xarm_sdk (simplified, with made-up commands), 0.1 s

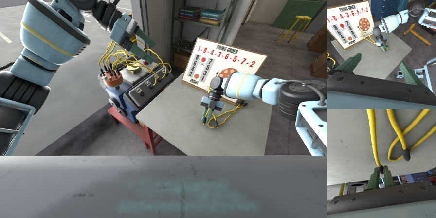R 457 -244 880, -56 26 -78, -43 -90 1, 14. L 511 44 1241, 1 -77 -64, -100 -1 -1, 110. Base. Head 0 52. Camera 113 0 1418, 62 0 -79, 0 -100 0
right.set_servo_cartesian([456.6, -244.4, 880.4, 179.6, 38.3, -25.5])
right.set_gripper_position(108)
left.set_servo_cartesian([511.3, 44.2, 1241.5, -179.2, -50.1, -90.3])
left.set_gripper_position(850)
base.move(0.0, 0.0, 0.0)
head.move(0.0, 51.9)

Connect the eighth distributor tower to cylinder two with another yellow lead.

right.set_servo_cartesian([459.1, -246.5, 923.0, 179.5, 33.4, -20.6])
right.set_gripper_position(0)
left.set_servo_cartesian([511.2, 44.3, 1241.6, -179.2, -50.1, -90.3])
base.move(-0.1, 0.1, 0.0)
